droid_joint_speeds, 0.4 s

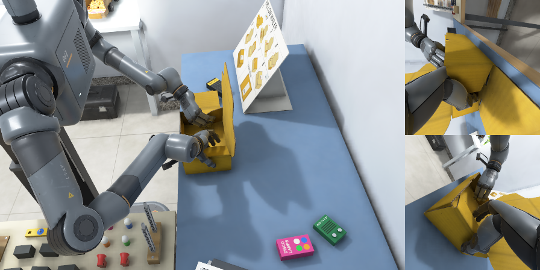R joints 17 52 -59 120 35 -34 -34, 455 -51 56, 48 5 -87, -3 100 4, 65, tips 17 9 125, 27 88 127, 6 93 124, -17 92 121. L joints -13 43 -37 117 32 -21 -70, 457 143 22, 75 1 -67, -2 100 -1, 0, tips 17 -40 122, 24 -54 124, 6 -52 125, -13 -50 120. Torso joints 761. Base. Camera 458 -790 932, -2 69 -72, 100 -5 -8

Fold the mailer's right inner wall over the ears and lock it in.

[-0.32, -0.13, 0.08, -0.10, -0.58, 0.26, -0.04, 0.59, 0.000, 0.026, -0.005, -0.001, -0.027, -0.003, 0.000, -0.023, -0.002, 0.003, -0.019, 0.000, 0.00, 0.00, 0.00, 0.00, 0.00, 0.00, 0.00, 1.00, 0.000, 0.000, 0.000, 0.000, 0.000, 0.000, 0.000, 0.000, 0.000, 0.000, 0.000, 0.000, 0.000, 0.000, 0.000, 0.000]
